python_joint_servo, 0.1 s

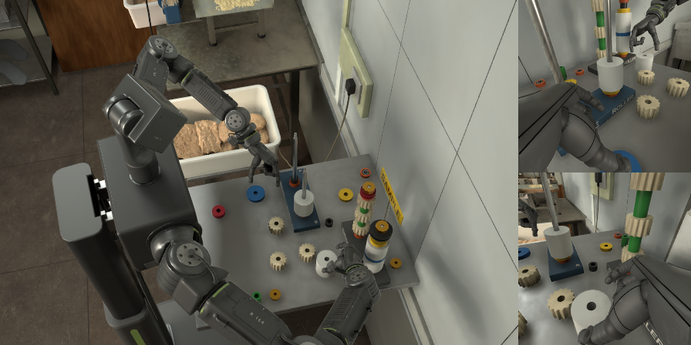R joints 66 59 -93 97 129 -37 -21, 454 -147 79, -41 48 -77, 76 65 0, 47, tips 13 -1 104, 13 79 105, 5 37 62, -8 34 55, -18 32 50. L joints 62 74 -99 121 107 -18 -4, 367 158 73, -29 -52 -80, -85 53 -4, 47, tips 13 2 104, 13 -80 105, 5 -36 62, -9 -34 56, -18 -33 50. Torso joints 802. Base. Camera 91 -784 1476, 16 57 -81, 95 -32 -4
right.servo_j([1.147, 1.026, -1.624, 1.688, 2.245, -0.645, -0.375])
right.gripper.move(0.047)
right.move_thumb(0.013, -0.001, 0.104)
right.move_index(0.013, 0.079, 0.105)
right.move_middle(0.005, 0.037, 0.062)
right.move_ring(-0.008, 0.034, 0.055)
right.move_little(-0.018, 0.032, 0.050)
left.servo_j([1.076, 1.299, -1.727, 2.103, 1.872, -0.310, -0.071])
left.gripper.move(0.047)
left.move_thumb(0.013, 0.002, 0.104)
left.move_index(0.013, -0.080, 0.105)
left.move_middle(0.005, -0.036, 0.062)
left.move_ring(-0.009, -0.034, 0.056)
left.move_little(-0.018, -0.033, 0.050)
torso.move(0.802)
base.move(0.000, 0.000, 0.000)

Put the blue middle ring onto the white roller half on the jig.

left.servo_j([0.988, 1.246, -1.635, 1.952, 2.206, -0.531, -0.511])
left.move_index(0.013, -0.079, 0.105)
left.move_ring(-0.009, -0.033, 0.056)
left.move_little(-0.017, -0.033, 0.050)
